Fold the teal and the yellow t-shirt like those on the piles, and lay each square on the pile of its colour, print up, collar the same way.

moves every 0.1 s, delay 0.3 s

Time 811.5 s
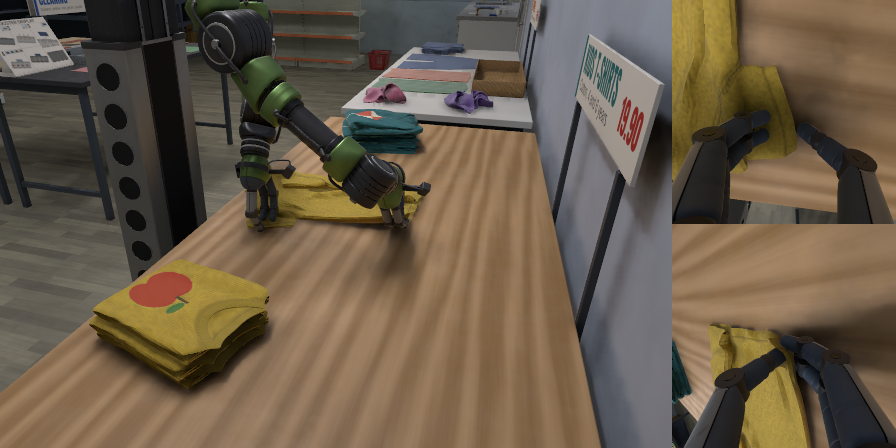C526 R536618495529584546480553418000t500497644i512504647m488505648e456526484 L461620495508600502476504403029t500523645i512477647m488477646e444539592

L501503506i500505500
L501503506t500496500i500505500m500504500
L501503507t500496500i500505500m500504500
Li500505500m500504500
L501503507t500496501i500505500m500504501
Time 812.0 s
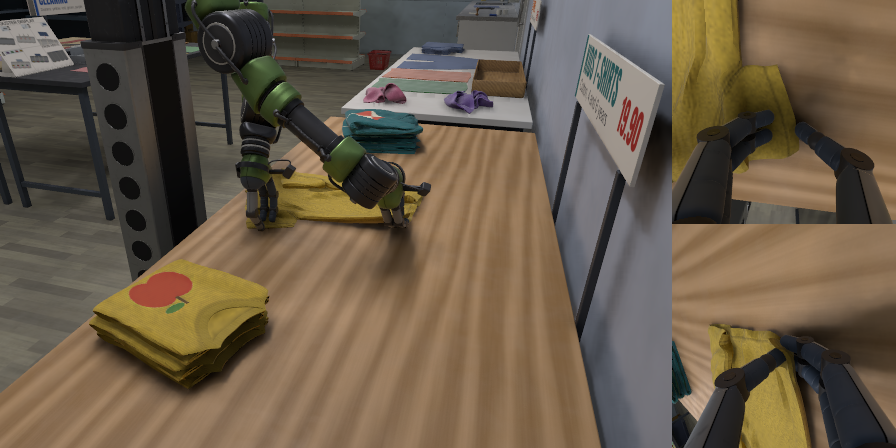C526 R536618495529584546480553418000t500497644i512504647m488505648e456526484 L461620496508600502476504403022t500520645i512482647m488481646e444539593

L501503507i500505500m500503501
L501503507t500496500i500505500m500504500
L501503507t500494500i500505500m500505500
L501503507i500505500
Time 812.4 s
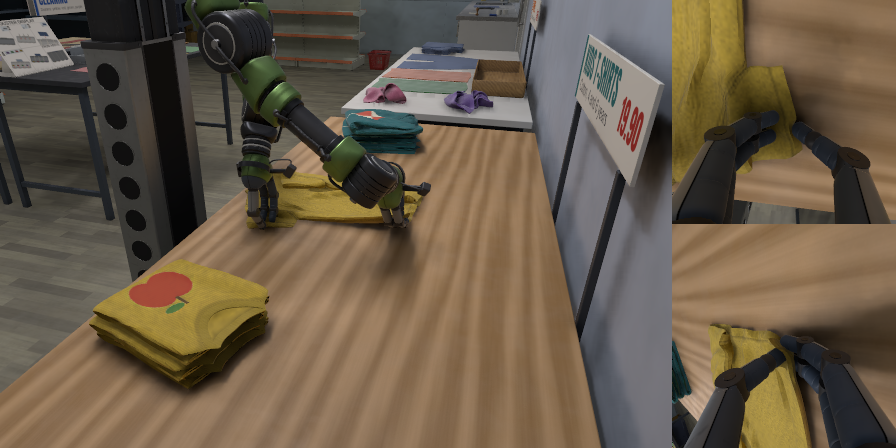C526 R536618495529584546480553418000t500497644i512504647m488505648e456526484 L461620497508600502476504403013t500517645i512488647m488486646e444539594

L501503507t500495500i500506500m500504501
L500503506t500495500i500506500m500504501
Lt500494500i500506500m500504501
Li500505499m500504500
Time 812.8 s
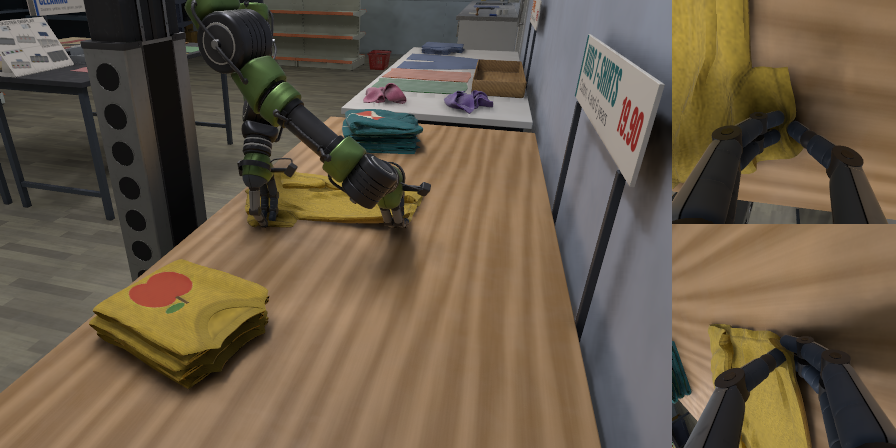C526 R536618495529584546480553418000t500497644i512504647m488505648e456526484 L462620498508600502476504403003t500512646i512493647m488491646e444540595

Lt500497499m500505500
Lt500498499m500506500
Lt500491496i500508496m500505498
Lt500478488i500518490m500514492
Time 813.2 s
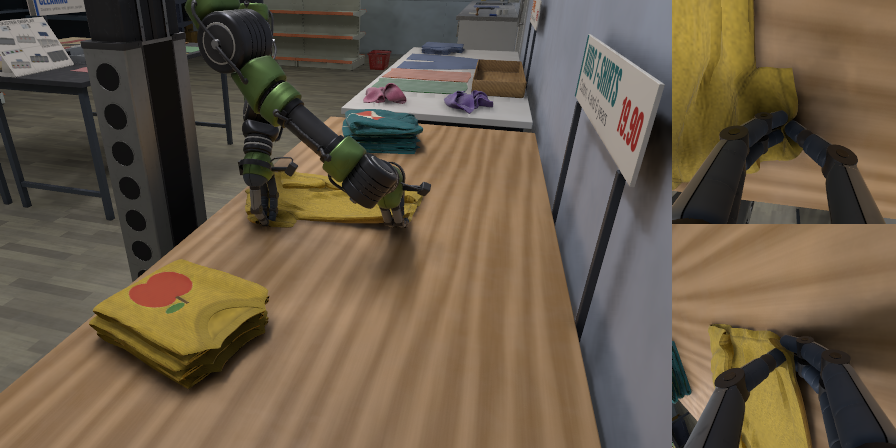C526 R536618495529584546480553418000t500497644i512504647m488505648e456526484 L462620498508600502476504403000t500510647i512495648m488494647e444540596

Lt500467479i500526484m500522486
Lt500465477i500528483m500525485
hold
R499498501 L499500500m500524486
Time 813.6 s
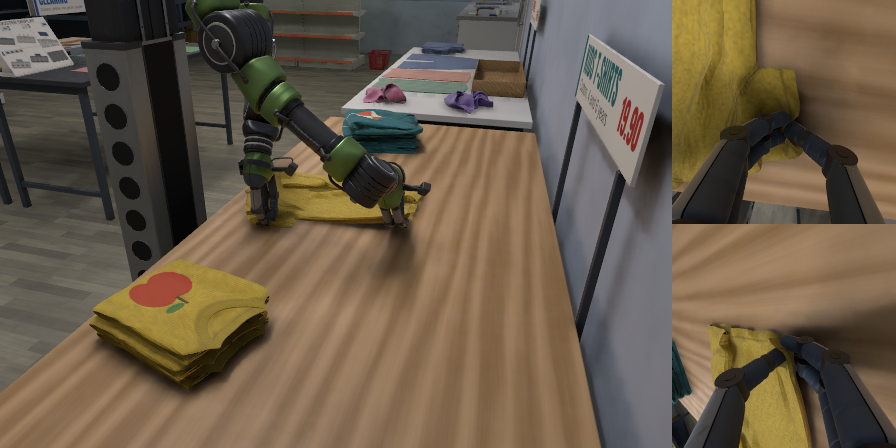C526 R536618495529584546480553418000t500497644i512504647m488505648e456526484 L462620499508600502476504403000t500508645i512497647m488496646e444540596

R498497500501500500500 L498496497500501500500t500467478
R498495498502500500500 L497488492499502500500
R497492497503500500500 L497479488497503500500
R498490498503499501500 L498470489495503500500
R498489500 L499466496493503500500
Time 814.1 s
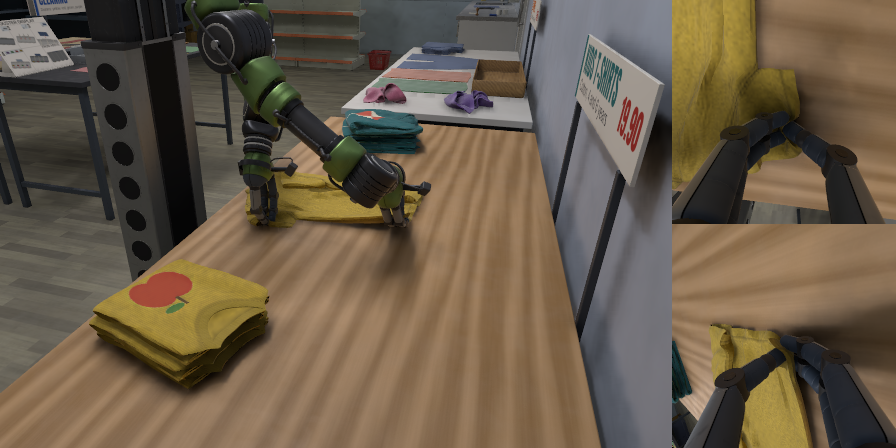C526 R536618495529583547480554418000t500497644i512504647m488505648e455526484 L462619498508600503476504403000t500507645i512497647m488496646e444540595

R499489502 L501465505491502501500
R499489504499500500500 L503467514489502501500
R500490506498500500500 L505470521489502502500
R500491507497501501500 L506473526488502502500
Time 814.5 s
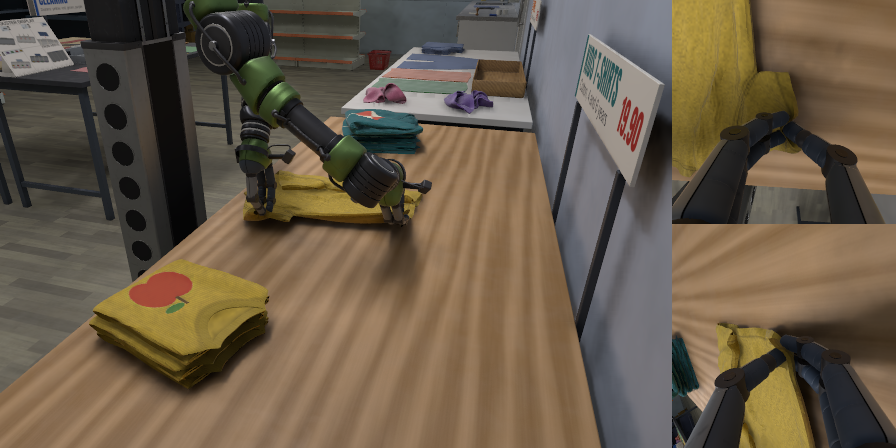C526 R535615494528582549480556419000t500497644i512504647m488505648e454527484 L461609495508600495472498404000t500507645i512497647m488496646e443540598

R500492508496501501500 L507476529488502503500
R501493510494501502500 L508479532488502502500
R501494509494500501500 L507484527490501502500
L504490518
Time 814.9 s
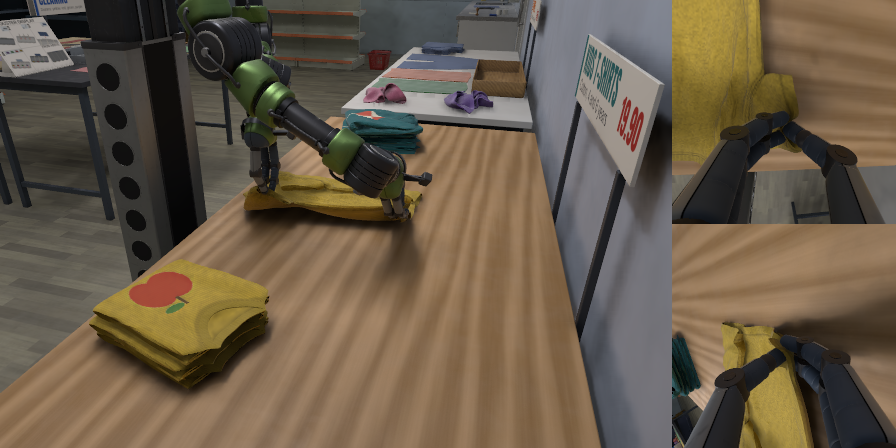C526 R535612496528584547479553418000t500497644i512504647m488505648e449530487 L463600502505598482471484406000t500507645i512497647m488496646e440541611

R500498503498500500500
hold
hold
R499499500
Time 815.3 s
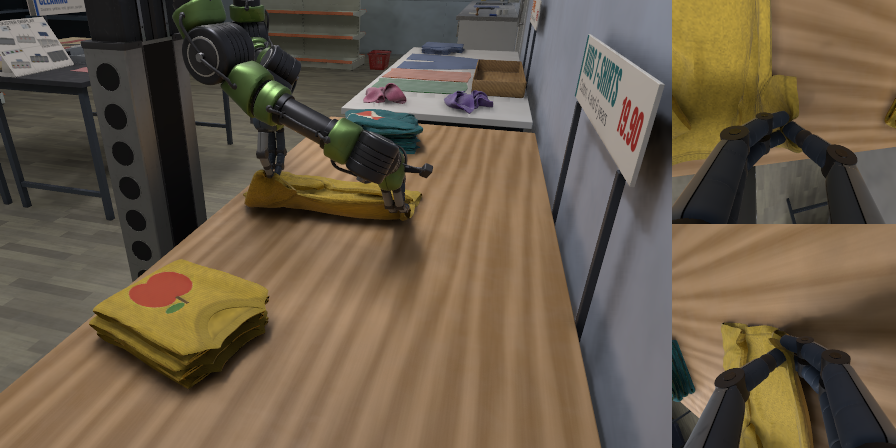C526 R536610498527586542478548415000t500497644i512504647m488505648e446532490 L465596509503596473470476408000t500507645i512497647m488496646e437541620

hold
hold
hold
hold
R500498505495501501500 L503496512497501501500
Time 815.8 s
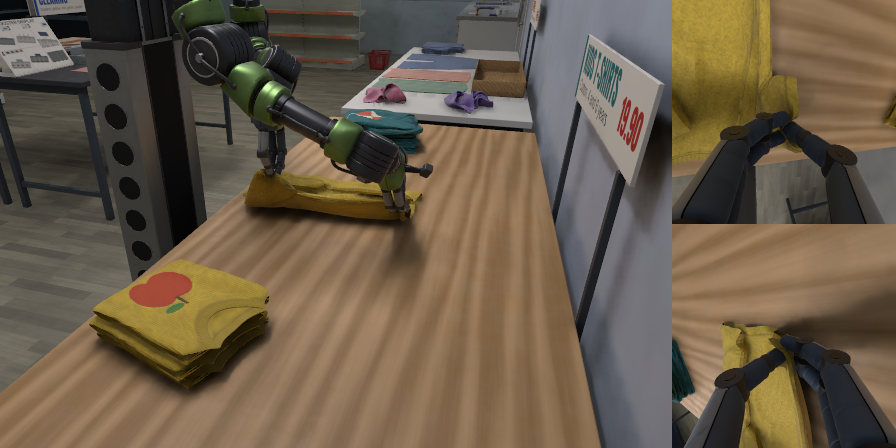C526 R536611498527586542478548415000t500497644i512504647m488505648e446532490 L465596509503596474470476408000t500507645i512497647m488496646e437541620

R502496509491501502500 L507493523493501501500
R502496513487501502500 L509491533491501502500
R503495515486502502500 L509492537490501502500
R502497516485502502500 L509495538490501502500
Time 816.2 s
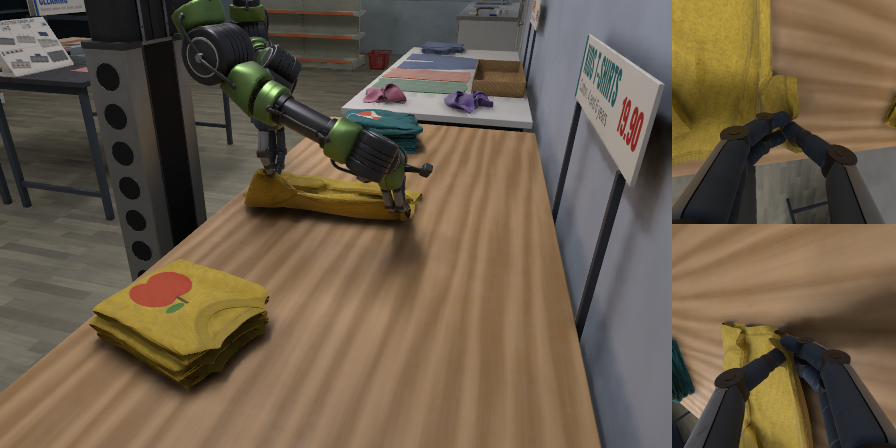C526 R536610498527587540478546414000t500497644i512504647m488505648e444533492 L466595510503596472470474408000t500507645i512497647m488496646e435541623

R503498516485502502500 L510499537489501501500
R504500515484502502500 L510503536490501501500
R504502514484502502500 L510507535490501501500
R504503514484502502500 L509510535491501501500
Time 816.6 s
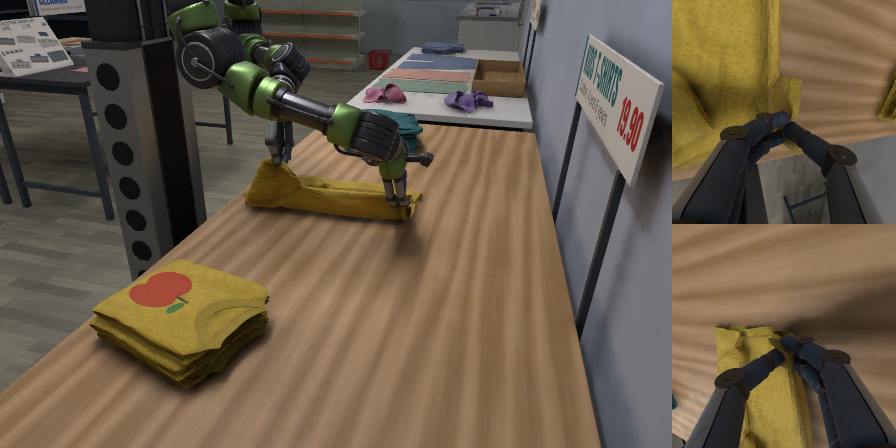C526 R537610503525593525475531408000t500497644i512504647m488505648e440535497 L469593522500592462469464412000t500507645i512497647m488496646e427538632

R504504515484502502500 L509513535491501501500
R503506515484502502500 L508515534491501501500
R503507514484502502500 L508517533490501502500
R503508513484502502500 L508520530490501502500
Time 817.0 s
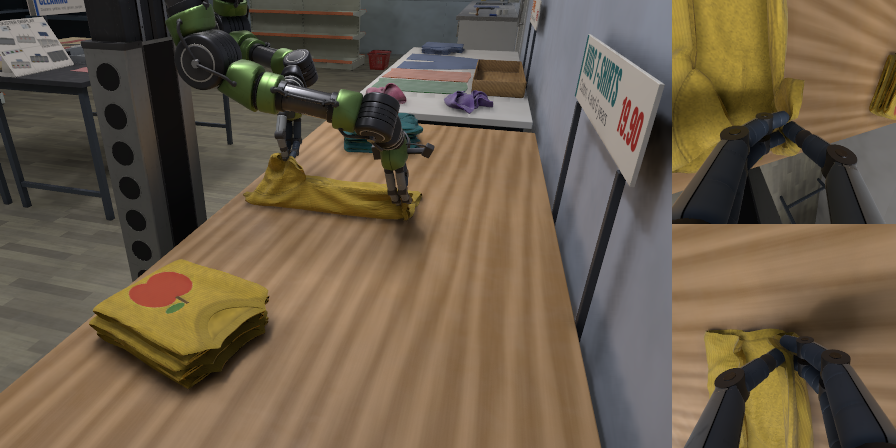C526 R538611507523597508473514405000t500497644i512504647m488505648e439536501 L472595533499587452469454417000t500507645i512497647m488496646e417536633

R503509512485501501500 L507523528490501503500
R503510511486501501500 L507527525490501503500
R502510510487501501500 L506528522491501502500
R501509508490501501500 L504526517493501502500
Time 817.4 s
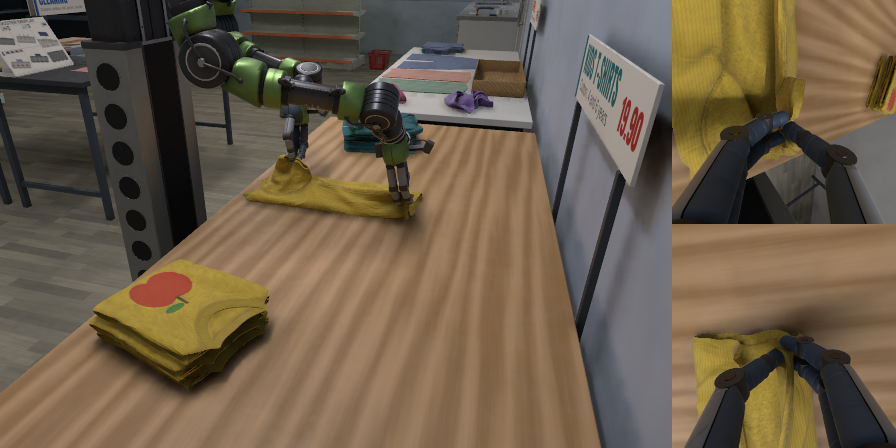C526 R539613511521597489470496405000t500497644i512504646m488505648e440536505 L475601544496581442469444423000t500507645i512497647m488496646e411535627

R501507506492501501500 L502521513495500501500
L501513508497500501500
hold
hold
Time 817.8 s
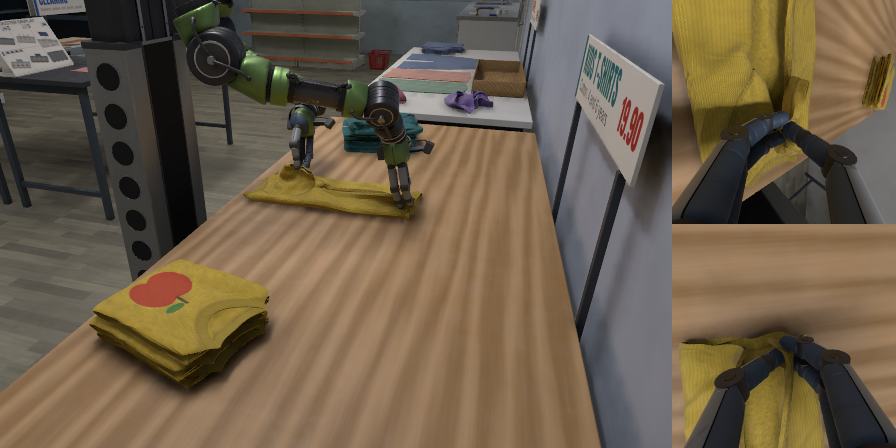C526 R540616514519595476470482406000t500497644i512504646m488505648e442535508 L477610550493575434470435430000t500507645i512497647m488496646e414537619

hold
hold
hold
R499500500
